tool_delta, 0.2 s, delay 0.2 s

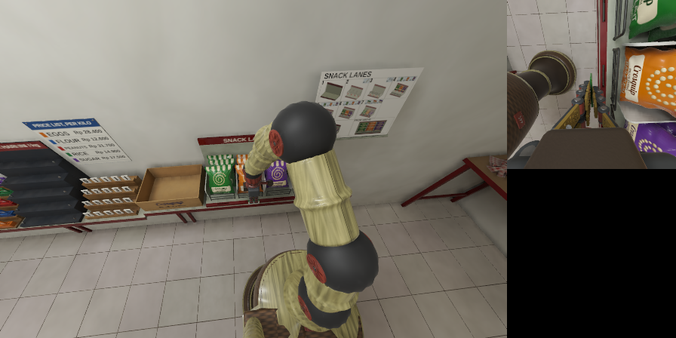R 2 834 419, 1 100 0, -10 0 100, 3. Base. Head -6 53. Camera 1791, 0 80 60, 100 0 0

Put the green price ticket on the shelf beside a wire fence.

R601501499500501500497 B500500500
